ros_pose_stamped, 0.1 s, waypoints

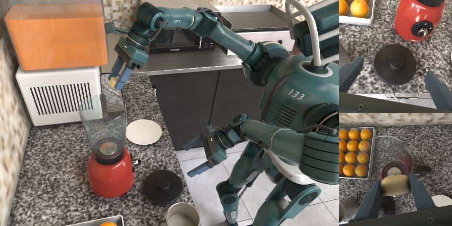R 652 -83 414, 52 16 -84, 26 -96 -2, 43. L 444 70 186, 70 -13 -70, -17 -98 1, 100. Camera 680 582 832, -23 -74 -63, -97 25 6
right_pose: {position: {x: 0.6518, y: -0.0830, z: 0.4143}, orientation: {x: -0.951, y: -0.125, z: -0.279, w: 0.046}}
right_gripper: {position: 0.0432}
left_pose: {position: {x: 0.4438, y: 0.0699, z: 0.1859}, orientation: {x: 0.918, y: -0.078, z: 0.386, w: 0.037}}
left_gripper: {position: 0.0997}

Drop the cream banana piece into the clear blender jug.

right_pose: {position: {x: 0.6909, y: -0.0409, z: 0.3872}, orientation: {x: -0.951, y: -0.123, z: -0.279, w: 0.044}}
right_gripper: {position: 0.0333}
left_pose: {position: {x: 0.4444, y: 0.0696, z: 0.1857}, orientation: {x: 0.918, y: -0.083, z: 0.386, w: 0.040}}
